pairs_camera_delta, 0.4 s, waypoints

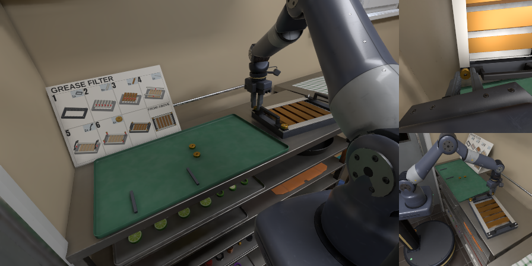R 254 -120 835, 10 85 52, 51 41 -76, 24. Base. Camera 417, -10 -85 -52

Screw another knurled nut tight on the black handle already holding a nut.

position x=+0 y=+0 z=+0 rotation rx=+5.4 ry=+43.5 rz=+27.0 grip=-12 | base forward=+0 left=+0 turn_left=+0.0
